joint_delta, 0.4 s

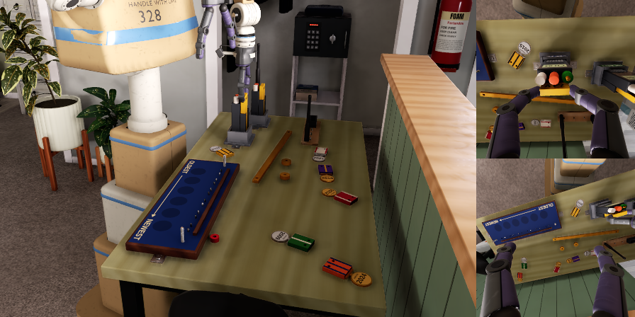R joints 131 10 -105 103 -73 37 93, 340 -109 333, 0 0 -100, 0 100 0, 126, tips 0 -74 146, 0 74 147. L joints 107 8 -115 119 -62 4 127, 291 119 150, 0 0 -100, -32 95 0, 41, tips 0 28 145, 0 -30 146. Torso joints 619. Base. Camera 920 -1023 533, -45 79 -42, 87 50 1

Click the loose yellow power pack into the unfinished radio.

R500499499497500501497500 L475495485487507475490485t500466485i500549474 B500500500
